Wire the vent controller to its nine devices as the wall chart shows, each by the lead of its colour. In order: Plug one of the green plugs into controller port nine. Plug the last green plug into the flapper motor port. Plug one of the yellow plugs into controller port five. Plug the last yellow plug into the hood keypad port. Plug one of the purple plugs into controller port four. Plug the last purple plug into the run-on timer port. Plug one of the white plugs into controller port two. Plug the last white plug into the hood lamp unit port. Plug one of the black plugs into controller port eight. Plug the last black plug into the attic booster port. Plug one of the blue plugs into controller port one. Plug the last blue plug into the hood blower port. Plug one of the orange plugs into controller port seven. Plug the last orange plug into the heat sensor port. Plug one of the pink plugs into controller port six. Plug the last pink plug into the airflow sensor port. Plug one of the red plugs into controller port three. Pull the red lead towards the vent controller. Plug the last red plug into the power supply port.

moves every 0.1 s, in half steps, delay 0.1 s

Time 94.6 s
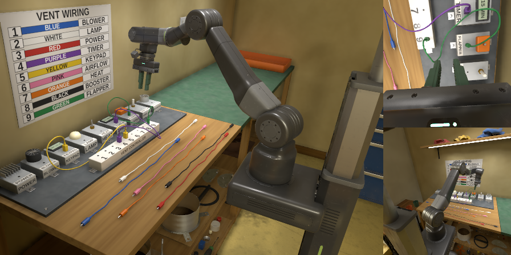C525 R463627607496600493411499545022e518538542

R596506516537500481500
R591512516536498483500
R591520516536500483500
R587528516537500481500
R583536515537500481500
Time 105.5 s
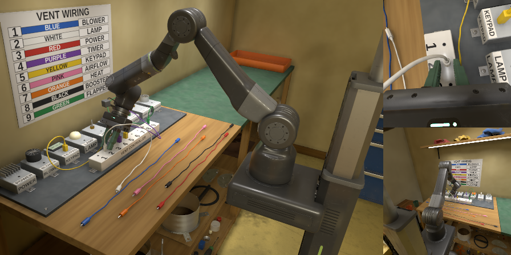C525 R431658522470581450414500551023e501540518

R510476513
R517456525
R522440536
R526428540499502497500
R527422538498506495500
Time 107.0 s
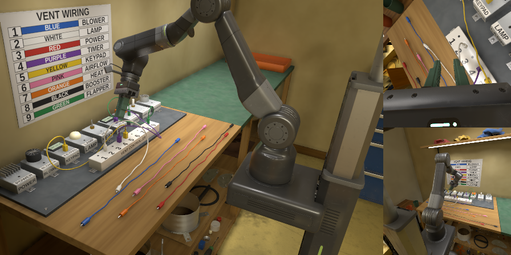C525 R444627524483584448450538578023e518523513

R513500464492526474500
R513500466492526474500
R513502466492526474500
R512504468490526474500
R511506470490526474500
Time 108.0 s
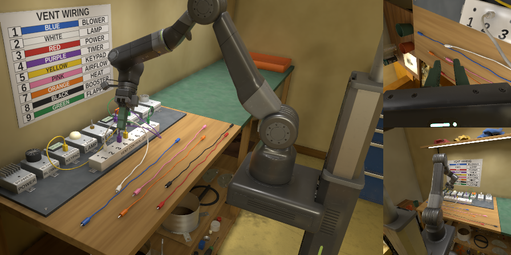C525 R449632508495580440515560579023e515524509

R509522475490526474500
R509522475490528474500
R509522475492528474500
R509522475491526476500
R509522475491526476500
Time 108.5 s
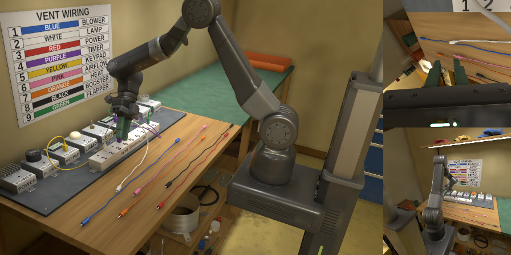C525 R450638501498575434548559565023e511527509

R508522477492526474500
R508520477492526474500
R508522477492526474500
R509522480492526474500
R508522482492526474500
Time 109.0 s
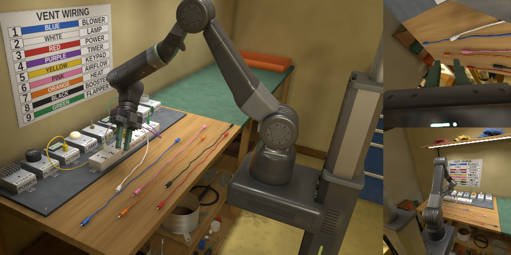C525 R452644495498570428574549546023e507531509

R505522485492528474500
R503524488492528474500
R504524491492526474500
R503524493490526474500
R502524495492526474500
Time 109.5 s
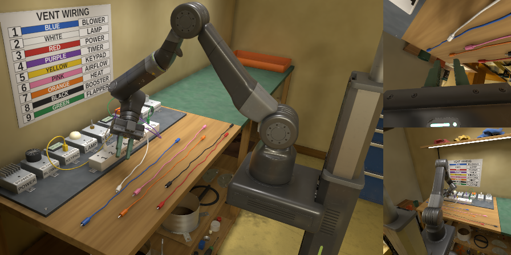C525 R452651492496564423593531521023e502536511

R502526495492526474500
R503526493492526474500
R501524492491528476500
R501524494491526476500
R502522495493524477500
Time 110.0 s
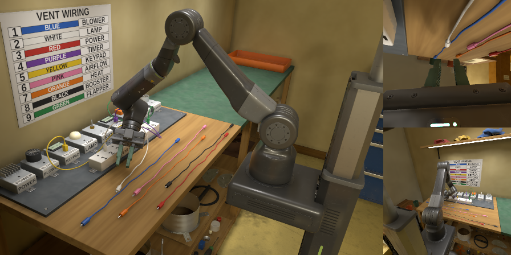C525 R452659490491558419600507494023e499541514

R502516496495518482500
R502508496496510489500
hold
R503500499500502500500
hold
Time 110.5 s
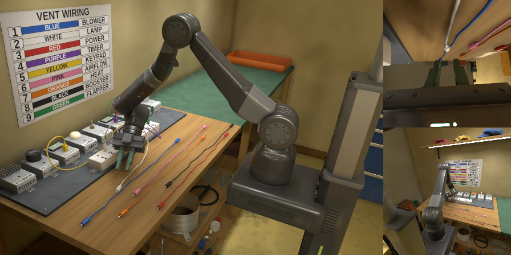C525 R452661490489557419599500486023e497543515

hold
R500506489
R498514475
R497522462
R496526455
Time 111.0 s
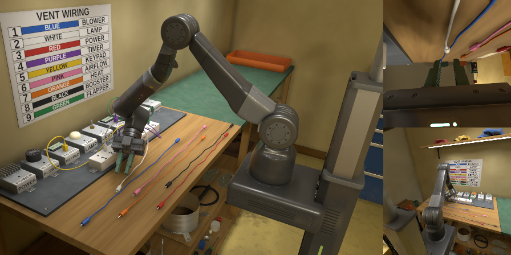C525 R452664485489557419599500486023e495545513

R498530460
R499528471
R500522485
R501516494
hold
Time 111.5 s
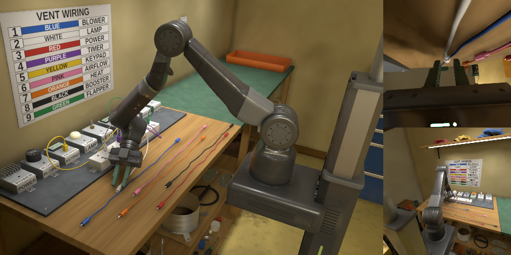C525 R451671478489557419599500486023e491550510

hold
hold
R502500501500500500477
hold
hold
hold
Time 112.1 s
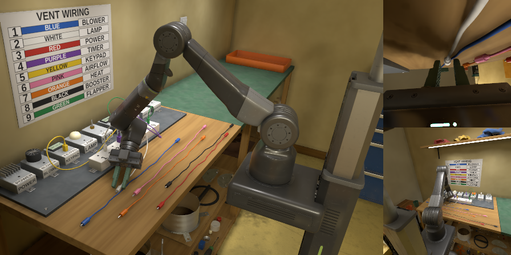C525 R451671478489557419599500486014e491550510

R501498498
hold
hold
hold
R502490501
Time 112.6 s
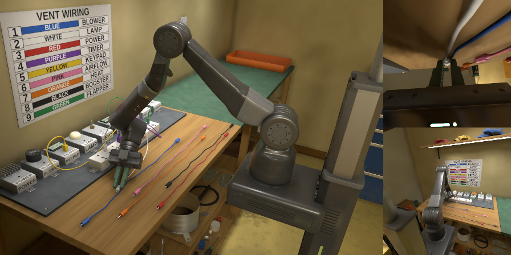C525 R451671478489557419599500486012e491550510

R501478503
R499456506505498502500
R495438511511494505500
R490426518516490507500
R485424524522488510500
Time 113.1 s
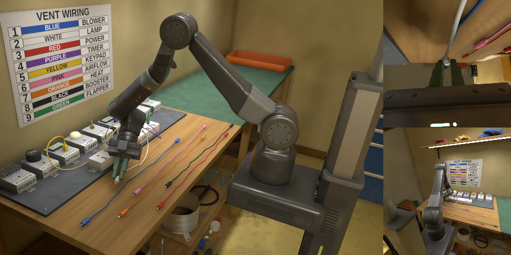C525 R449659481490563423599504490012e498540507

R484424528528486510500
R483426530530484511500
R481430529532484512500
R483434530532484512500
R483434530533484514500
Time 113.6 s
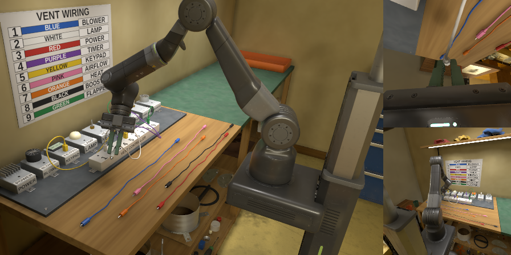C525 R444638489492582444598515509012e511525500

R479434532533482514500
R478440536534482513500
R474448539534484513500
R470454544533484514500
R468460547533484514500
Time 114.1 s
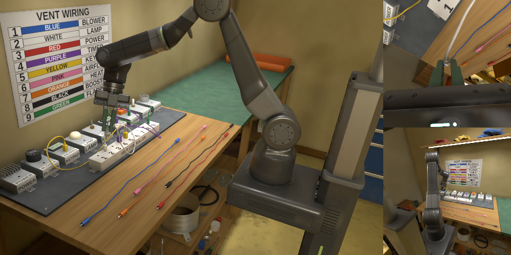C525 R437625499489594467594521528012e519519494

R462468553534484513500
R459476559534484513500
R455482563534482513500
R451484566533482514500
R451488566533484514500
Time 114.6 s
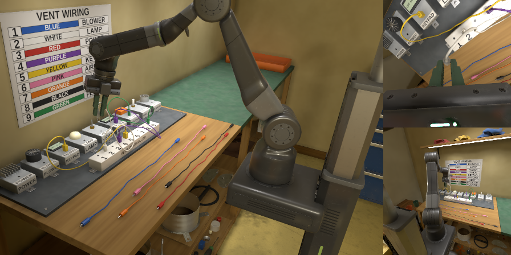C525 R426619515481598494585519548012e517520494

R452494564533484514500
R457504560531484514500
R458512556529486513500
R463528549529486513500
R467540545529486513500
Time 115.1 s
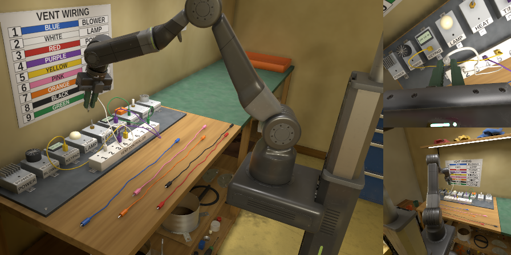C525 R414621530470594518576512564012e511525495

R473556541527486512500
R478566536526488511500
R480576531522490510500
R482580525520490509500
R487576520516490507500
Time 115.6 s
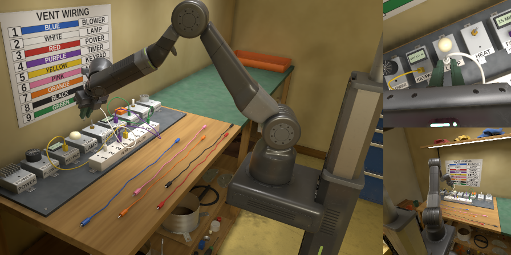C525 R407638539459585534567503574012e501534497

R494570513513494506500
R499562506507496503500
R501552503
R502536501
R504524502
